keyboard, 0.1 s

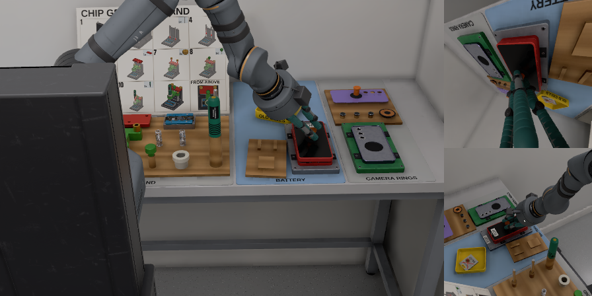R 203 703 1126, 55 77 33, -67 64 -37, 19. Base. Camera 1568, -1 55 83, 100 2 0

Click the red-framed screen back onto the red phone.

> f3 x19
